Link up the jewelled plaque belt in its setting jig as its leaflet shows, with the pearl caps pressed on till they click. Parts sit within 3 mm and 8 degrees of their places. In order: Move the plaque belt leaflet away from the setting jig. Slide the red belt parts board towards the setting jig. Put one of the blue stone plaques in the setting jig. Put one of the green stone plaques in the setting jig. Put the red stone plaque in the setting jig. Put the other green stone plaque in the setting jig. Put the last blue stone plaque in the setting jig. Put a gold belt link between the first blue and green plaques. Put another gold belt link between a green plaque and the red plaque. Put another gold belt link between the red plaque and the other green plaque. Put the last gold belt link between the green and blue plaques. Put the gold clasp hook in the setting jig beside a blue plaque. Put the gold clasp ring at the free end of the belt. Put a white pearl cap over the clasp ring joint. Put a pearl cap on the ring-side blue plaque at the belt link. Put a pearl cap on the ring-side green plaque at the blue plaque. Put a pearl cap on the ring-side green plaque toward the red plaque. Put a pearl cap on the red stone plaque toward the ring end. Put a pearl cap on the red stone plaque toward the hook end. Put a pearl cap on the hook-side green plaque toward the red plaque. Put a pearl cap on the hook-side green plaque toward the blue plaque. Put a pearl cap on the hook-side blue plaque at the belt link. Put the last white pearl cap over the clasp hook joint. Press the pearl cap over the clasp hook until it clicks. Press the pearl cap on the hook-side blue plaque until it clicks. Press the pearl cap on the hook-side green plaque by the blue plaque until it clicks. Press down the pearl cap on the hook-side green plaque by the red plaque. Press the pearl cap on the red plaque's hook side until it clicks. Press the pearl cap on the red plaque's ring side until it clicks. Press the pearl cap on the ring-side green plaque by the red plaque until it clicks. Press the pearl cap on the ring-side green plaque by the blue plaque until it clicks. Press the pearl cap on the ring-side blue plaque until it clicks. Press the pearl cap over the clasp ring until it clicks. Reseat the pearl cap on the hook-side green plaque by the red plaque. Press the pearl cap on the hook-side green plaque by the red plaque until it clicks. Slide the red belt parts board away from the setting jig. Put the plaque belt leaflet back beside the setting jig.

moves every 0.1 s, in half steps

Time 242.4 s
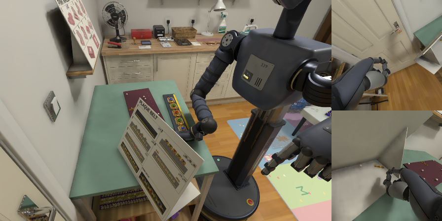C538 R512670383471591471411485542000t533578594i529610621m505541564r491537559l478537554e552642465 L568578302500600500593500537000t533422594i528390621m505460564r490462559l478463555e663563294

hold
hold
hold
R478506503
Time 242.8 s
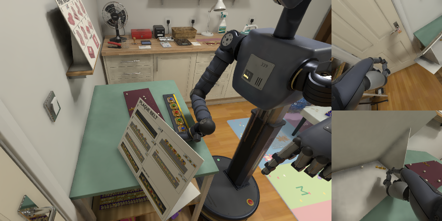C538 R510670381471591471411485542000t533578594i529610621m505541564r491537559l478537554e551641464 L569578303500600500593500537000t533422594i528390621m505460564r490462559l478463555e663563294

R454512506
R434516508
R430516507
R436516500e473486498
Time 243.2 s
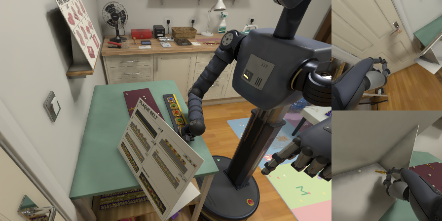C538 R498674382471591471410485542000t533578594i529610621m505541564r491537559l478537554e548640465 L568578303500600500593500537000t533422594i528390622m505460564r490462559l478463555e663563294

R449514491
R463514490
R476514493
R485516497
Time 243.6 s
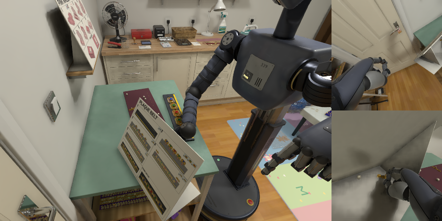C538 R489677380471591471411485542000t533578594i529610621m505541564r491537559l478537554e544637463 L568578302500600500593500537000t533422594i528390621m505460564r490462559l478463555e663563294

R490516500
R495516503
R498516502
hold
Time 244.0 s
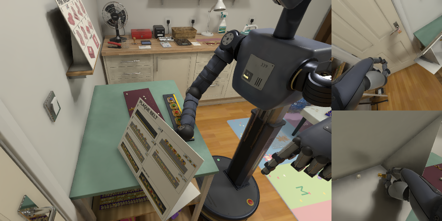C538 R488680380471591470411485542000t533578594i529611621m505541564r491537559l478537554e545638462 L568578303500600500593500537000t533422594i528390622m505460564r490462559l478463555e663563294

Ri499499501
hold
R500504500i499497502
Ri498497501
Ri498497501e480488504
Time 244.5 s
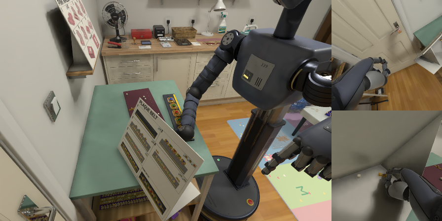C538 R488680380470591470411484542000t533578594i530612621m505541564r491537559l478537554e545638462 L569578303500600500593500537000t533422594i528390622m505460564r490462559l478463555e663563294

Re463476508
Ri498496502e457470508
Ri498496502e460470505
R505504503i498495502e468474505
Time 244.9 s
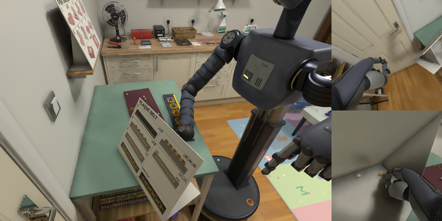C538 R488680380470591470411484542000t533578594i529612621m505541564r491537559l478537554e537632463 L569578303500600500593500537000t533422594i528390622m505460564r490462559l478463555e663563294

R511504504e480484504
R521504503e493496508
R534504505i498495502e504506509
R545504508e511510512
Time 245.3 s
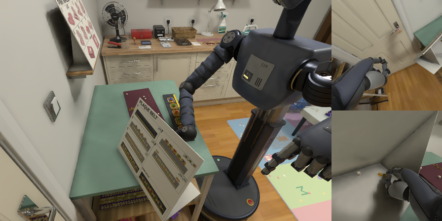C538 R492680381470591470411484542000t533578594i529611621m505541564r491537559l478537554e535631465 L568578303500600500593500537000t533422594i528390621m505460564r490462559l478463555e663563294

R549504510i497494502
R551504509
R551504507
R551506507
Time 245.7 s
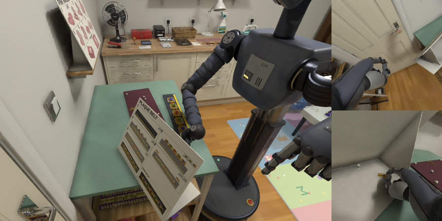C538 R502680383470591470411484542000t533578594i529610621m505541564r491537559l478537554e538633467 L569578303500600500593500537000t533422594i528390621m505460564r490462559l478463555e663563294

R553506509i498495502
R553506509e514510507
R551504509i498494502
R543498507
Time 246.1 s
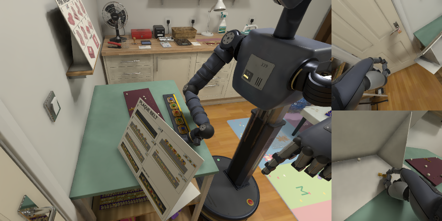C538 R512680385470591470411484542000t533578594i529611621m505541564r491537559l478537554e541636468 L569578303500600500593500537000t533422594i528390621m505460564r490462559l478463555e663563294

R526486505
R512476499503500493500i498495502
R505472495510500488500i499499500
R504470491516500482500i501504499
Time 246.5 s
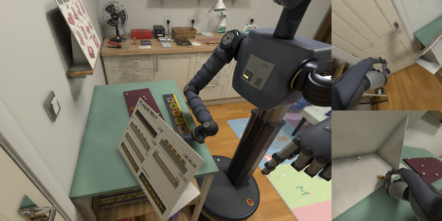C538 R516676385474593473410487542000t533578594i527605623m505541564r491537559l478537554e541636467 L568578303500600500593500537000t533422594i528390621m505460564r490462559l478463555e663563294

R504466489522502479500i502505498
R504464489525504476500
R507464484527502474500e456452442
R509468484523500474500e418408443
